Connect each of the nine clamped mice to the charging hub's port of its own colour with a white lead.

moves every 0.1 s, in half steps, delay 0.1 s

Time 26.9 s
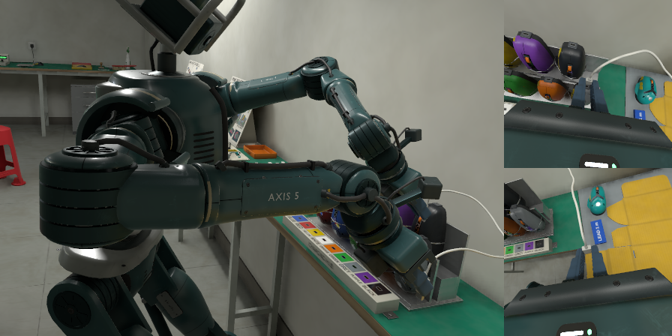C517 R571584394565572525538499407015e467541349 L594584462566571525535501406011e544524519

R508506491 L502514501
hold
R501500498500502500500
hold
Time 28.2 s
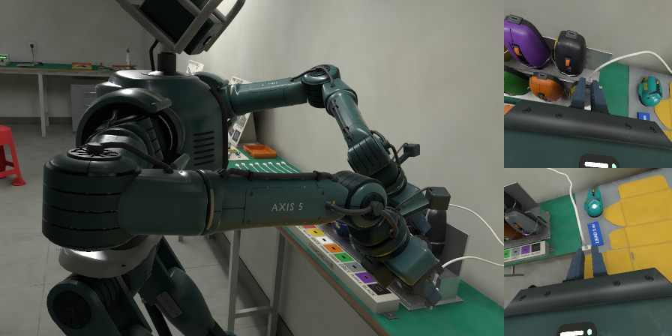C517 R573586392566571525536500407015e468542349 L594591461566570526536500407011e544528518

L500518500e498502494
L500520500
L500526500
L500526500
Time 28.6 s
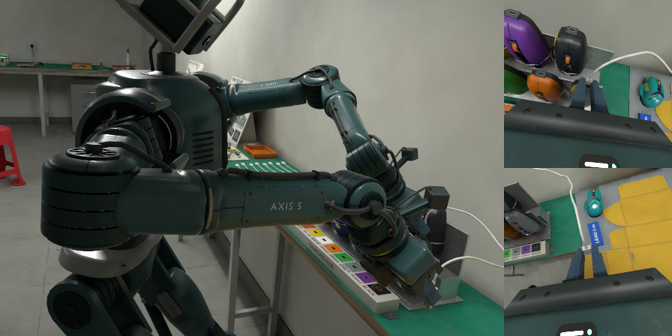C517 R573585392566571525536500407015e468541349 L594592461567569526537499407011e544528516

L500524500
L500514500
L500508500500502506500
L501502502
L501496502
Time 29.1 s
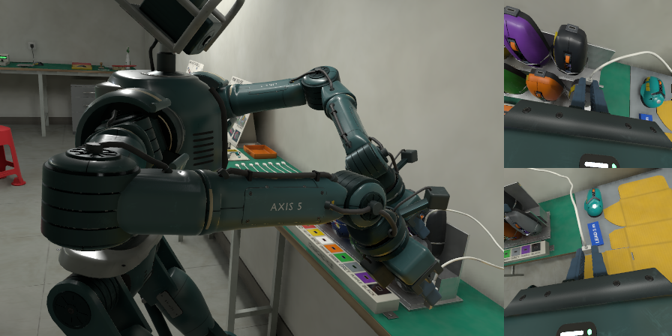C517 R573586392566571525536500407015e468542349 L594593461567569526537500407011e544529516

hold
hold
L501496502500498500515
hold
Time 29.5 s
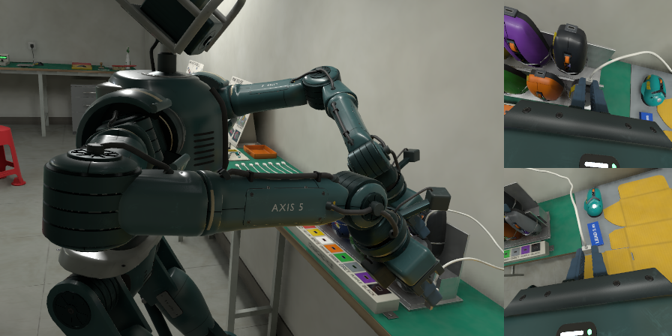C517 R573586391566571525536500407015e468542349 L594593461566571526536500407011e544529517

L500498500
hold
L498498499
L493494496
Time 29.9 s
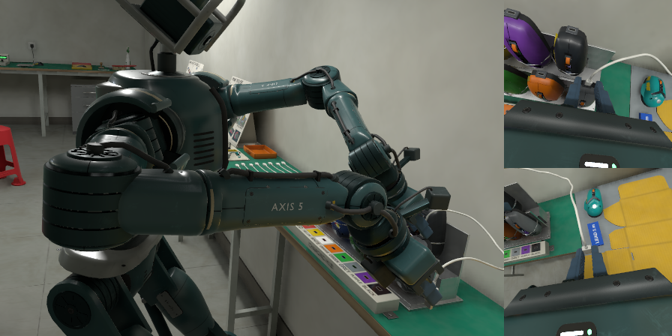C517 R573585392566571525536500407015e468542349 L595593461565571526537500407026e544529517

R501500502 L486486494
R499502504 L479478492
R497504518e504494501 L471470494502502499500
R493506533e504490501 L465468502502504501500
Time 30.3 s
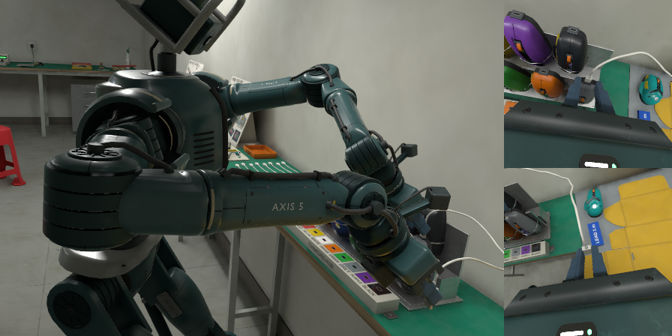C517 R573586392566571525536500407015e468541349 L593591461565571526537500407026e544527517

R489510555e516490504 L468470520506506505500
R485516577e527490507 L472474540509510510500
R482518593 L474478560512514513500
R480518602 L476482574513518515500e501468575
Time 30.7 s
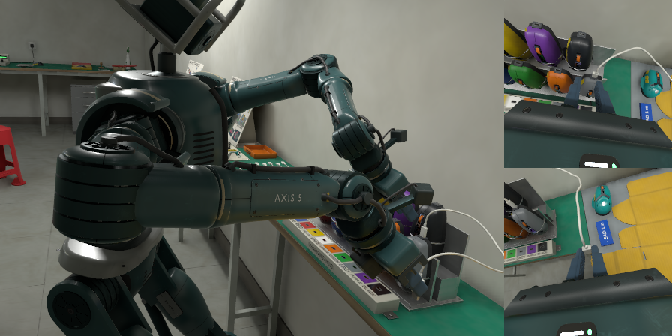C517 R571588402566571526536500407015e471540350 L586584464565572526532505405026e543521521

R479518604 L478484580515518514500e499468580
R479520604 L479486583515518516500e495474583
R479520604 L480486585515518516500e492480584
R481520604499500498500 L481486585515518516500
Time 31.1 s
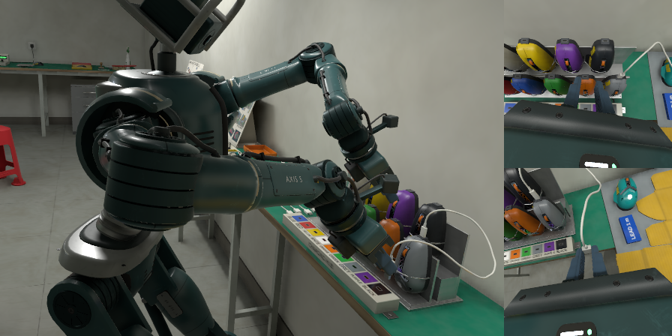C517 R566592424566571526536500407015e483537354 L581580480560576525518517403026e543515538

R479520604 L479486583517520516500
R479520604 L479486583517520516500
R483520603 L479484583515518516500
R487522602 L480484585515518516500e468492582
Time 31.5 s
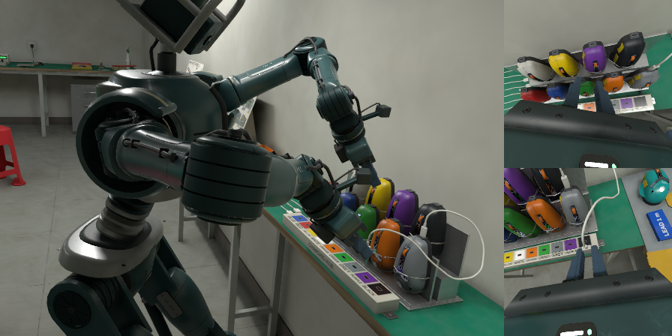C517 R562596446566571526536499407015e501539363 L576577497555580525502529404026e540513556

R496526593e580516579 L479484583515520516500e463494580
R509528581e566518576 L479484583515520516500e461500578
R523534564e550524564 L479484583515518516500e460506577
R531538549e536528550 L480484585515518516500e456510576
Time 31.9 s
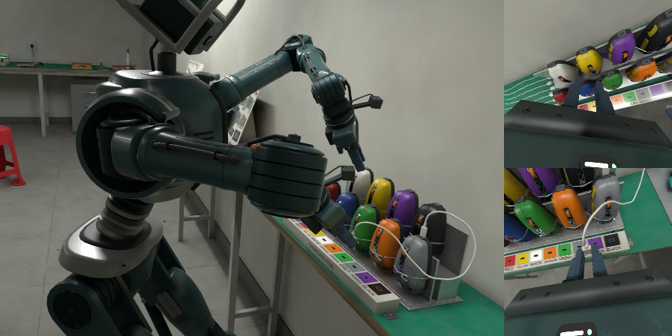C517 R561601465566571525536500407015e517543379 L572573514549583526484538409026e532512573

R529538529 L482486579515518514500
R521532515 L483488570514516512500
R512524507 L487490554511512509500
R505518503 L490492536508508506500
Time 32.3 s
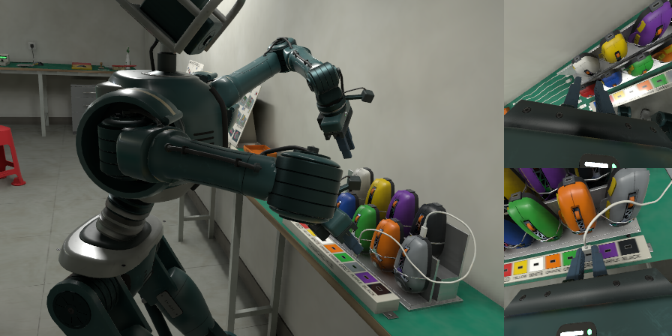C517 R567609472566571526536500407015e523548387 L568570531544585529469544416026e523515587

R502510501 L494496523506504505500
R500504500
hold
L500500500500500500500
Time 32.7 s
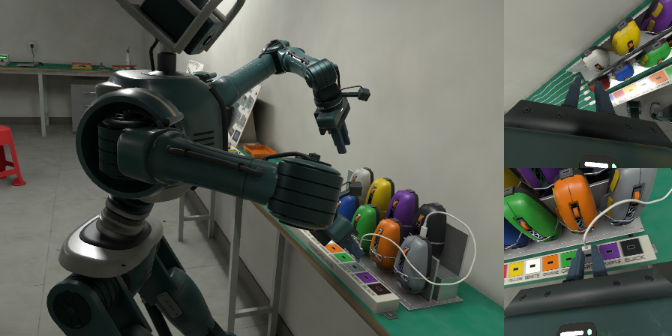C517 R568611473566571526537500407015e523550388 L566569537542585530464547419026e520517591

hold
R498502501
R499504502
R497508503502502499500
R497510503501502498500
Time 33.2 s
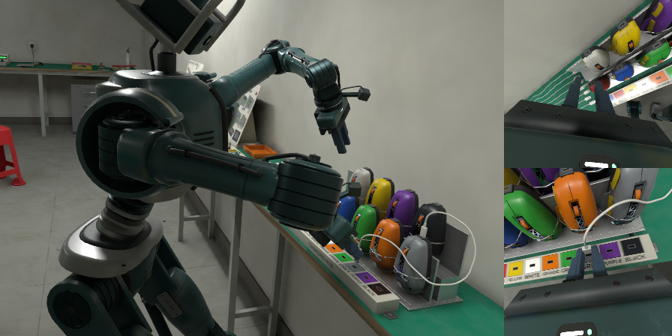C517 R567612473566571526536500407015e523550388 L566569537542585530464547419026e520517591

R495512504
R497516503
R498518501
R500518500
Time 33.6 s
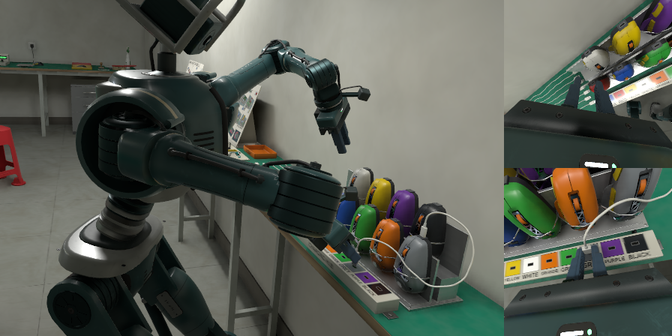C517 R567615474567570526536500407015e523553389 L566569537542585530464547419026e520517591

R500518500
R498522499e501508504
R498526501e502510506
R498526501e501510502
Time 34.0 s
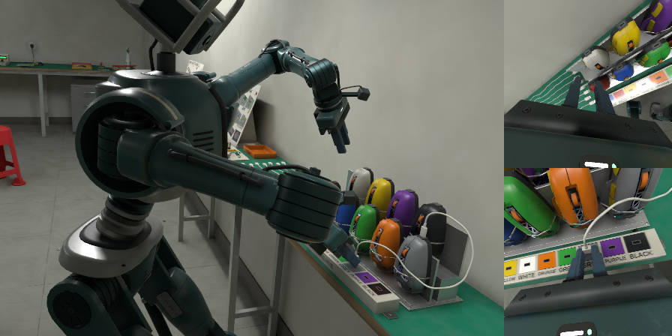C517 R567616474568568526536500407015e523555389 L566569537542585530464547419026e520516591

R498520501e501508502
R498510501e501500504 L502500499
R500504500e501496504
R500498500e501494502
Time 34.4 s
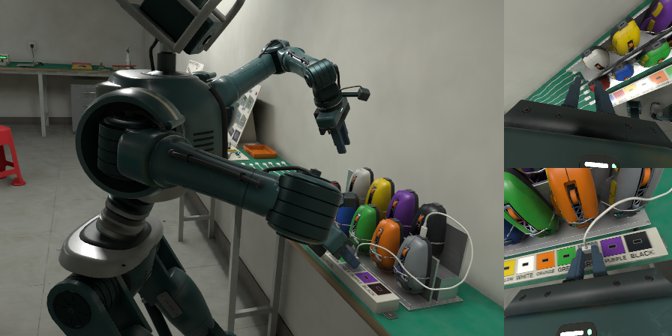C517 R567617474568569526536500407015e523556389 L566569537542585530464547419026e520516591

R500496500e501494502
Re501496502
hold
hold
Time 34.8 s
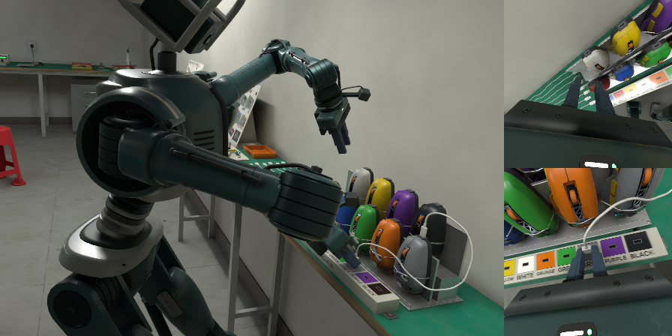C517 R567617474567570525536500407015e524554389 L566569536542585530464547419026e520516591

hold
R500496500502500499513
hold
hold
hold
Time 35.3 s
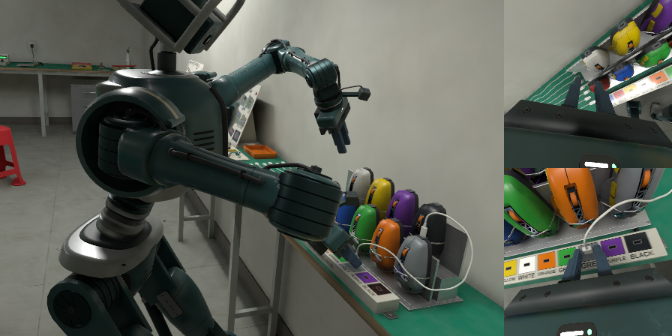C517 R567617474567570526536500407028e523554389 L566569536542585530464547419026e520516591

R498498499
R491492497 L500500500501504502500
R483482492 L500500500504506505500
R474472489498500501500 L498500501506508507500
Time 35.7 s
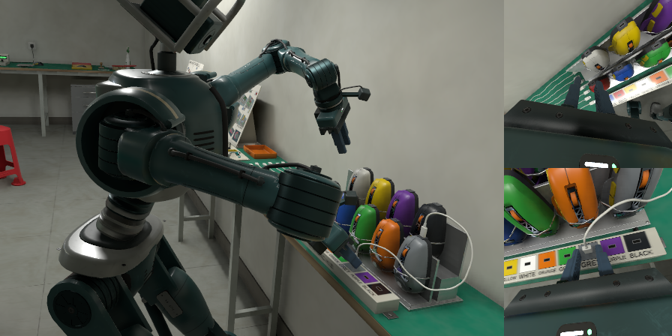C517 R566616473567570526536501407028e523554389 L566569536542586530463547420026e520516591

R469468480495498504500 L498500501509512510500
R465466467492496507500e483456472 L499500502512514511500e503498497
R468470455487492512500e477444465 L501500502512516511500
R473476445482490518500e473438464 L498500501512516513500
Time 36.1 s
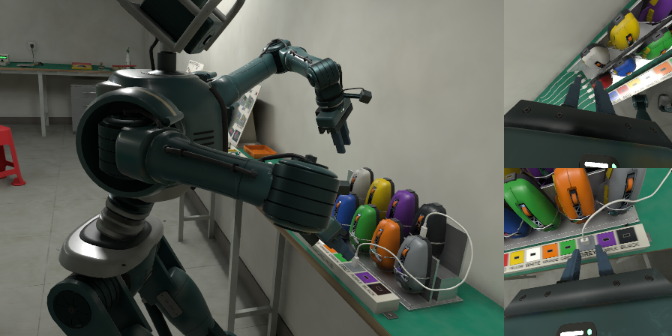C517 R560610469565572525537498407028e521548384 L566569537539586532454548426026e521516590

R479484437478488523500e468442464 L498500501512516513500
R481488430476486526500e463442467 L498500501514516511500
R483488428474486526500e465452473 L499500502514516511500
R483484430474486526500e465456475 L499498502512516513500
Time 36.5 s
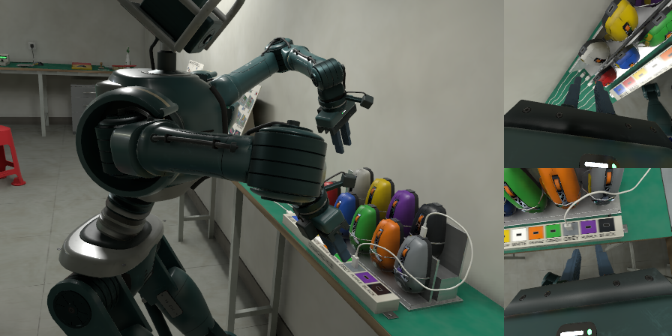C517 R555606458554582519544492411028e514536377 L566569537535587535442549435026e522515588

R481484430474484526500e468462478 L498500501512516513500
R481486430474484526500 L500502500512514513500
R482486432476486524500 L500500500512514511500
R484488440479488521500 L499500502509514510500
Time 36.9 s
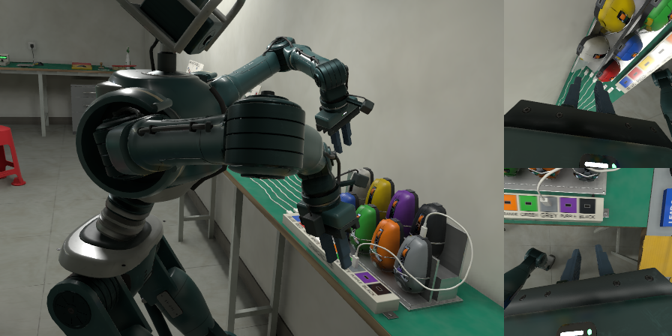C517 R552603444536593508556486418028e507528372 L565569537532587539431549447026e524514586

R488488453482490518500 L499500502509510508500
R492492467487494512500 L501500502506506505500
R496496480492496507500 L500500500503504503500
hold
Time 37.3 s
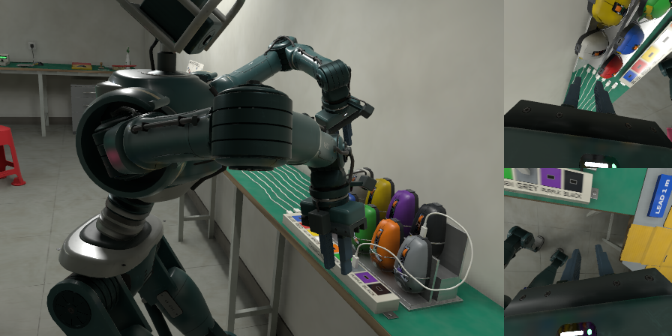C517 R549600432523597497565483426028e504526370 L565569537529586542423547457026e524513585

R499500498
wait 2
B499501502
B498504507
B496509514
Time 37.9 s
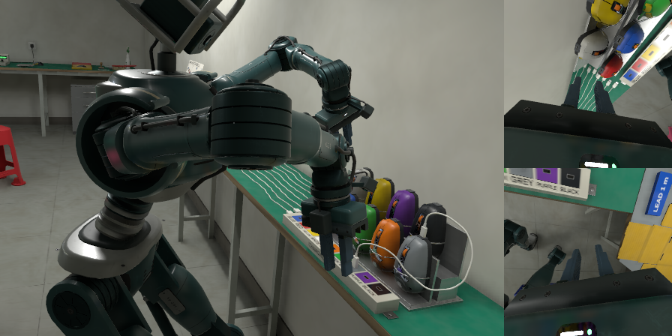C517 R549600431521598495566482427028e504526370 L565569538529586542423547457026e524513585

B493514522
B491519529
B489523536
B487527543
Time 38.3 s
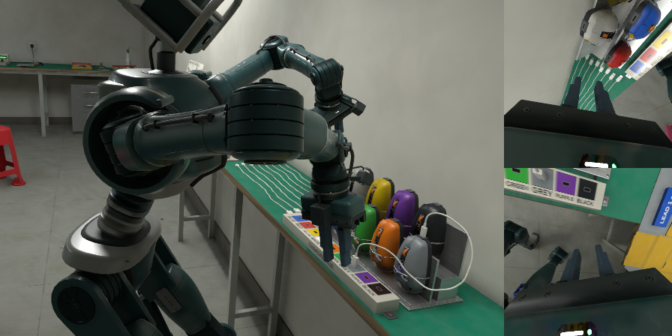C517 R550600442522598497570482430028e509526378 L560569549526586544425547453026e517513595

B484530548
B482533553
B481535557
B481536559
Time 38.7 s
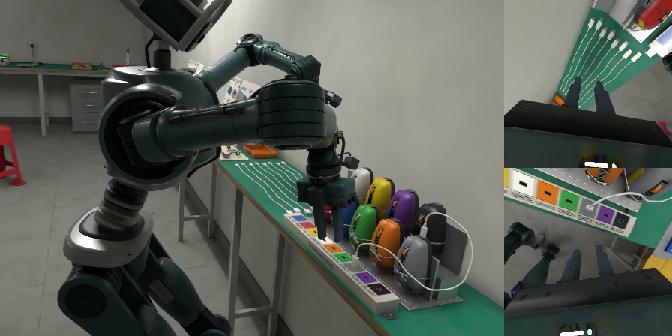C517 R550600468522598500578482440028e518526400 L546569576520586547432547443026e496513615

B480537561
B480538561
B480538562
B481537560
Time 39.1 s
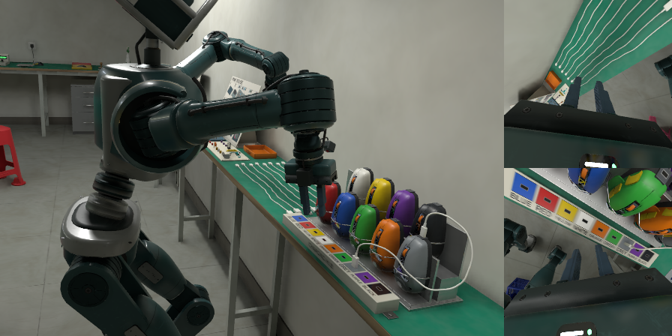C517 R546600498522598503587482453028e525526429 L525569604513586549442547434026e467514637

B481536558
B482534555
B483531550
B485529546
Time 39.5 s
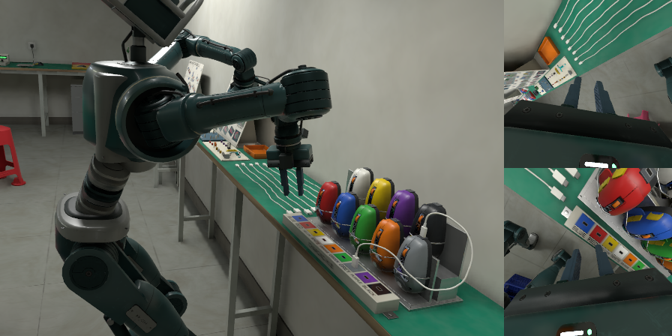C517 R536600530521598506593482469028e528526458 L497569631504586551454547425026e435514654

B487525541
B490521534
B492517527
B494512519
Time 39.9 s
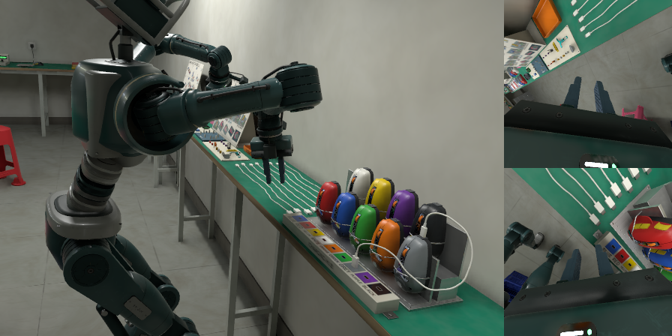C517 R524600555520598509597482482028e526526479 L471569649497586551465547419026e410514662

B496507512
hold
hold
hold
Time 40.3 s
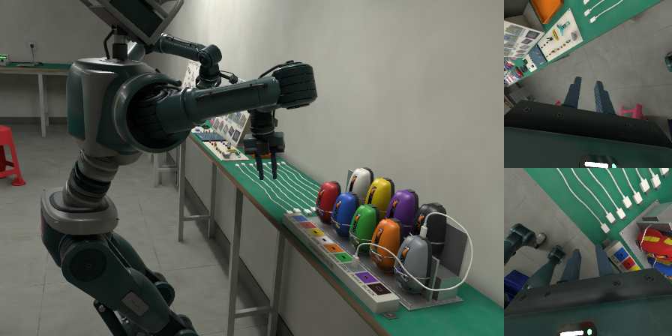C517 R520600561520598510597482486028e525526485 L464569653495586551468547418026e402513664

hold
hold
R502502501496498501496 L505506503501502504495
R505504503492496500500 L511516507500506506500
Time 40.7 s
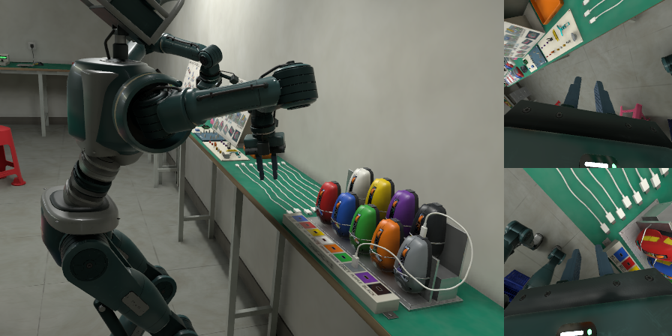C517 R520600561519598510597482486028e525526485 L464569653495586551468547418026e403513663

R508508506484492501500 L520530513500512513500
R511510507475490501500 L528540517501516518500
R515514510470488503500 L536550523502520522500
R520516511468486503500 L541558525502524527500
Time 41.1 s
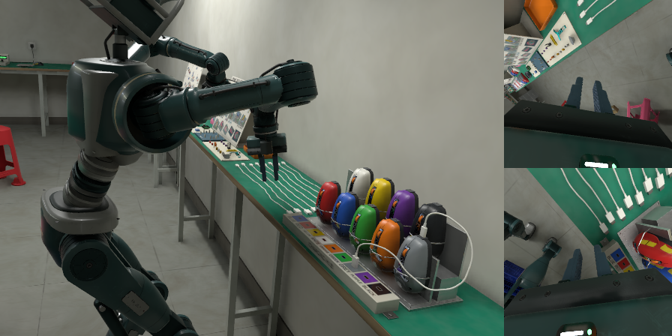C517 R522602562519598498598481494024e526526492 L469576656490585552456543421021e408515663

R520516511465484502500 L543560527502526529500
R518514511465484502500 L543560527502526527500e561520486
R518514511463484503500 L543560527502526527500e559520482
R520512513463484503500 L543558527504526526500
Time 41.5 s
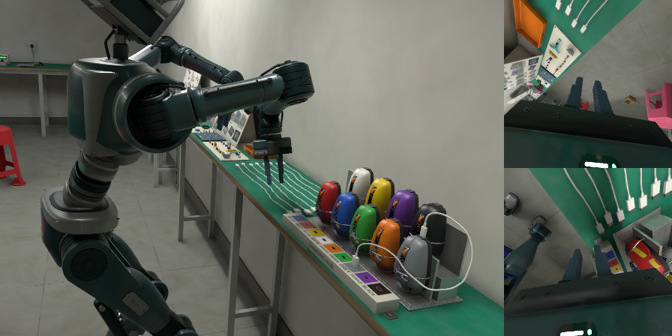C517 R526605564518595475598484509024e525527507 L477589662483582555435532432021e420520662

R520512513465484502500 L543560527504526526500
R520512513465484502500 L546560528502526527500
R520514511465484502500 L544560529502524527500
R520516511465484502500 L542560527504524526500
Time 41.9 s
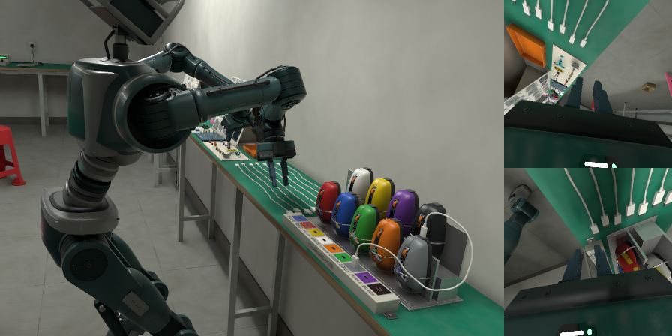C517 R530608567520586454597490524024e523530522 L486601667477577560418518445021e432526658

R518524505469484501500e478528561 L533560526503522524500
R516530499473488502500 L524558524502520520500e530556489
R512536492480490502500 L513556521500516515500e516552497
R509538489485492500500 L503548518501510510500e510536497
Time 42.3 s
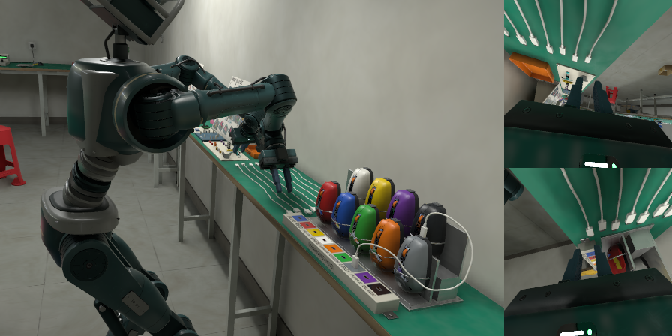C517 R534613568524575438594498534024e518537534 L492614673474572564409504458021e442536653

R505532490492496500500 L500532513502506506500
R504522493496498499500 L498522509501504504500
hold
R499504498
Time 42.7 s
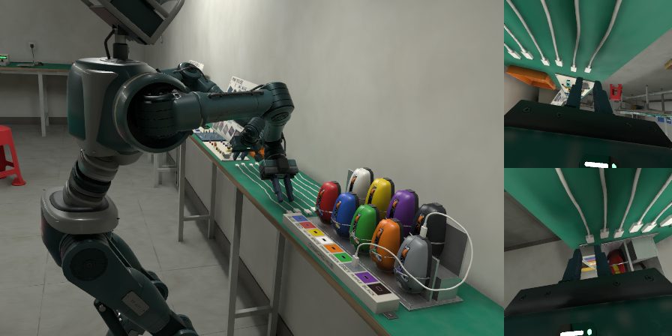C517 R535619566526571435593500537024e517542537 L492621675473571565407500462021e444542653

R500500500500500500500
L500500500
hold
hold
R503504497 L499504502
